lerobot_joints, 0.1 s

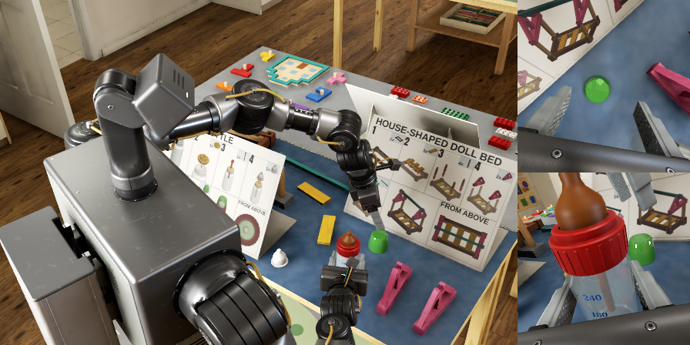R joints 12 8 -40 83 -5 -8 -167, 566 21 72, 74 65 -19, 66 -75 0, 59. L joints 83 5 -108 52 -51 3 -79, 697 51 126, 26 -21 -94, -63 -78 0, 76. Torso joints 794. Base. Camera -191 -753 1197, 43 66 -61, 81 -58 -6
{"right_j1.pos": 11.9, "right_j2.pos": 7.6, "right_j3.pos": -40.1, "right_j4.pos": 83.5, "right_j5.pos": -5.1, "right_j6.pos": -8.5, "right_j7.pos": -167.3, "right_grip.pos": 54, "left_j1.pos": 83.0, "left_j2.pos": 5.2, "left_j3.pos": -108.1, "left_j4.pos": 51.8, "left_j5.pos": -51.1, "left_j6.pos": 2.6, "left_j7.pos": -78.6, "left_grip.pos": 69, "t1.pos": 793.7, "forward.pos": 0.0, "left.pos": 0.0, "turn_left.pos": 0.0}

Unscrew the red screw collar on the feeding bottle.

{"right_j1.pos": 12.0, "right_j2.pos": 7.6, "right_j3.pos": -40.2, "right_j4.pos": 83.5, "right_j5.pos": -5.1, "right_j6.pos": -8.6, "right_j7.pos": -167.4, "right_grip.pos": 41, "left_j1.pos": 88.9, "left_j2.pos": 5.6, "left_j3.pos": -107.2, "left_j4.pos": 59.5, "left_j5.pos": -59.8, "left_j6.pos": 5.3, "left_j7.pos": -78.0, "left_grip.pos": 69, "t1.pos": 793.6, "forward.pos": 0.0, "left.pos": 0.0, "turn_left.pos": 0.0}
